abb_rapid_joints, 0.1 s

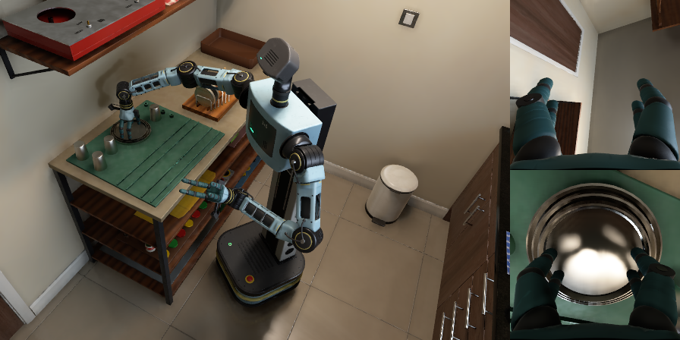R joints 73 60 -92 45 -84 72 -68, 496 -569 873, 0 0 -100, -61 -79 0, 101, tips 19 -60 132, 19 58 132, -19 57 132, -19 -57 132. L joints 10 42 -59 124 -105 -73 -23, 432 138 1148, 74 4 67, -45 77 45, 112, tips 19 66 131, 19 -66 131, -19 -66 131, -19 66 131. Torso joints 744. Base. Camera 747 931 2128, -39 -58 -72, -88 47 10
T_ROB_R: MoveAbsJ [73.1,60.4,-92.5,45.1,-83.7,71.7,-68.4], vmax, fine, tool0;
T_ROB_R: g_MoveTo 101.5;
T_ROB_R: Set_thumb [18.6,-60.2,131.8];
T_ROB_R: Set_index [18.6,57.5,132.1];
T_ROB_R: Set_middle [-18.6,57.5,132.2];
T_ROB_R: Set_ring [-18.6,-56.8,132.0];
T_ROB_L: MoveAbsJ [10.5,41.6,-59.2,124.2,-104.6,-72.6,-23.4], vmax, fine, tool0;
T_ROB_L: g_MoveTo 111.7;
T_ROB_L: Set_thumb [18.6,66.1,131.1];
T_ROB_L: Set_index [18.6,-66.1,131.0];
T_ROB_L: Set_middle [-18.6,-66.1,131.0];
T_ROB_L: Set_ring [-18.6,66.1,131.0];
Set_torso [744.3];
Set_base [0.0,0.0,0.0];

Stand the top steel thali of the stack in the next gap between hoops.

T_ROB_R: MoveAbsJ [73.0,60.2,-92.5,44.7,-83.6,71.6,-68.6], vmax, fine, tool0;
T_ROB_R: g_MoveTo 104.3;
T_ROB_R: Set_thumb [18.6,-66.8,130.2];
T_ROB_R: Set_index [18.6,54.9,133.8];
T_ROB_R: Set_middle [-18.6,55.0,133.6];
T_ROB_R: Set_ring [-18.6,-56.0,132.6];
T_ROB_L: MoveAbsJ [10.5,41.5,-59.2,124.1,-104.6,-72.6,-23.5], vmax, fine, tool0;
T_ROB_L: Set_index [18.6,-66.2,131.0];
T_ROB_L: Set_middle [-18.6,-66.2,131.0];
T_ROB_L: Set_ring [-18.6,66.2,131.0];
Set_base [-0.2,0.0,0.0];
